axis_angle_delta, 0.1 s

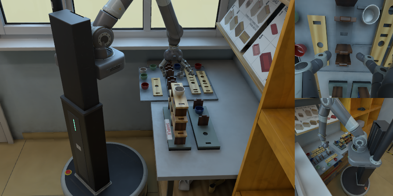R 486 -148 109, 1 -1 -100, 73 -68 1, 67, tips 0 -46 176, 30 124 157, 0 44 178, -30 124 157. Base. Camera -738 -1117 1015, 59 57 -58, 70 -71 1

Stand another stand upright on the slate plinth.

position: 0.1 0.0 -1.4; rotation: 0.67 -0.03 0.74 0.7; gripper: 6.3; thumb: 0.0 0.4 0.0; index: 0.0 0.0 0.1; middle: 0.0 -0.4 0.0; ring: 0.0 0.0 -0.1
base: 0.0 0.0 0.0
